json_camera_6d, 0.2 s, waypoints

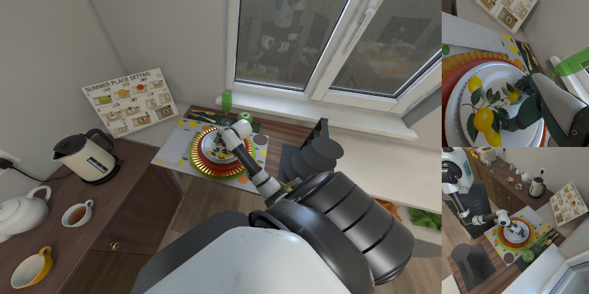R 16 -19 801, -1 60 80, -48 -70 52, 85, tips 15 -3 124, 21 96 125, 4 97 125, -13 97 122, -28 98 106. Base. Camera 682, 0 -61 -79
{"arm": {"position": [0.016, -0.019, 0.801], "rotation": [-0.875, 0.383, -0.298, -0.485, -0.702, 0.522], "gripper": 0.085, "thumb": [0.015, -0.003, 0.124], "index": [0.021, 0.096, 0.125], "middle": [0.004, 0.097, 0.125], "ring": [-0.013, 0.097, 0.122], "little": [-0.028, 0.098, 0.106]}, "base": [0.000, 0.000, 0.000]}

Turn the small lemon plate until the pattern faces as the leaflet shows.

{"arm": {"position": [0.017, -0.014, 0.805], "rotation": [-0.879, 0.376, -0.293, -0.476, -0.701, 0.531], "gripper": 0.083, "thumb": [0.015, -0.001, 0.125], "index": [0.021, 0.096, 0.125], "middle": [0.003, 0.098, 0.125], "ring": [-0.013, 0.098, 0.122], "little": [-0.028, 0.098, 0.106]}, "base": [0.000, 0.000, 0.000]}
